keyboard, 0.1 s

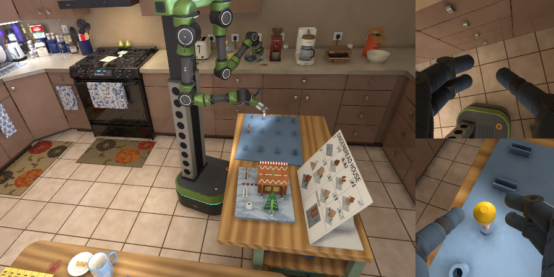R 317 845 1519, 75 64 16, 24 -3 -97, 43, tips 0 -30 145, 12 29 146, -12 29 147. L 351 737 2132, -3 84 55, 85 30 -43, 24, tips 0 21 145, 12 -20 147, -12 -20 146. Base. Camera 942, -3 57 82, 100 6 0

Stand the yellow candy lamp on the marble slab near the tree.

R> x8 index 0 -1 0 middle 0 -1 0
